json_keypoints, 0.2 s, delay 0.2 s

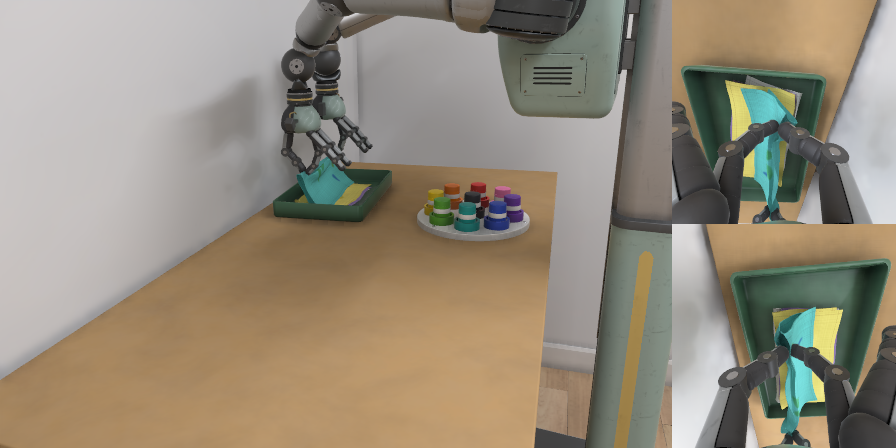R 641 -250 110, 0 0 -100, -99 -16 0, 0, tips 0 -4 142, 23 102 129, 0 13 148, -23 102 129. L 616 -58 111, 1 1 -100, 99 15 1, 0, tips 0 2 141, 23 -103 129, 0 -13 148, -23 -103 129. Base. Camera -69 1141 443, 42 -84 -33, -90 -44 -4
{"right": {"points": [641.8, -250.0, 230.1, 651.1, -248.4, 110.0, 631.4, -251.6, 110.1], "thumb": [0.0, -3.6, 141.7], "index": [23.0, 102.4, 129.1], "middle": [0.0, 13.3, 147.7], "ring": [-23.0, 102.5, 129.2]}, "left": {"points": [614.7, -58.7, 231.3, 625.4, -56.4, 111.4, 605.6, -59.4, 111.3], "thumb": [0.0, 2.3, 141.1], "index": [23.0, -102.8, 128.9], "middle": [0.0, -13.4, 147.7], "ring": [-23.0, -103.2, 128.6]}, "base": [0.0, 0.0, 0.000]}

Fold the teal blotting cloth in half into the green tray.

{"right": {"points": [643.8, -250.1, 240.0, 653.2, -248.5, 119.9, 633.3, -251.7, 120.0], "thumb": [0.0, 3.1, 138.1], "index": [23.0, 103.0, 128.4], "middle": [0.0, 4.8, 144.6], "ring": [-23.0, 102.5, 129.1]}, "left": {"points": [615.6, -58.1, 241.9, 626.2, -55.8, 121.9, 606.5, -58.8, 121.8], "thumb": [0.0, -3.2, 138.1], "index": [23.0, -103.3, 128.4], "middle": [0.0, -4.9, 144.6], "ring": [-23.0, -103.0, 128.9]}}
